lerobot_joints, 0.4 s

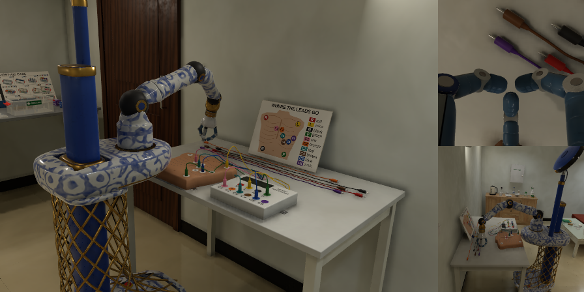R joints 2 66 30 65 -16 51 111, 637 201 64, -1 25 -97, -1 -97 -25, 12, tips 0 -14 132, 12 7 133, -12 7 133. Torso joints 591. Base. Camera -760 -1254 614, 69 67 -28, 70 -71 3
{"j1.pos": 1.8, "j2.pos": 66.1, "j3.pos": 29.7, "j4.pos": 64.9, "j5.pos": -16.3, "j6.pos": 50.8, "j7.pos": 111.5, "grip.pos": 8, "thumb_x.pos": 0.0, "thumb_y.pos": -13.5, "thumb_z.pos": 132.4, "index_x.pos": 12.3, "index_y.pos": 6.7, "index_z.pos": 133.0, "middle_x.pos": -11.9, "middle_y.pos": 6.8, "middle_z.pos": 132.8, "t1.pos": 591.0, "forward.pos": 0.0, "left.pos": 0.0, "turn_left.pos": 0.0}

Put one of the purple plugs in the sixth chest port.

{"j1.pos": 0.5, "j2.pos": 68.9, "j3.pos": 29.6, "j4.pos": 60.8, "j5.pos": -16.2, "j6.pos": 50.8, "j7.pos": 110.8, "grip.pos": 8, "thumb_x.pos": 0.0, "thumb_y.pos": -13.6, "thumb_z.pos": 132.8, "index_x.pos": 12.6, "index_y.pos": 6.8, "index_z.pos": 133.1, "middle_x.pos": -12.2, "middle_y.pos": 6.9, "middle_z.pos": 133.0, "t1.pos": 591.0, "forward.pos": 0.0, "left.pos": 0.0, "turn_left.pos": 0.0}
